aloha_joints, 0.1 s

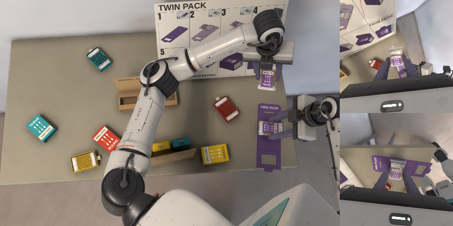R joints 71 0 -68 50 -97 89 -79, 514 58 41, -21 31 -93, -82 -57 0, 48. L joints 74 28 -50 74 -107 103 67, 585 174 172, 10 -23 -97, 47 -85 25, 45. Torso joints 358. Base. Camera 71 115 1147, 22 20 -95, 65 -76 -1
[1.299, 0.495, -0.875, 1.291, -1.866, 1.799, 1.162, 0.35, 1.244, 0.004, -1.188, 0.879, -1.687, 1.562, -1.373, 0.38, 0.358, 0.000, 0.000, 0.000]

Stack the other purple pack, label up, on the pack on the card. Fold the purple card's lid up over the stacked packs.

[1.299, 0.496, -0.875, 1.292, -1.866, 1.799, 1.162, 0.34, 1.226, 0.003, -1.197, 0.862, -1.694, 1.542, -1.394, 0.36, 0.358, 0.000, 0.000, 0.000]
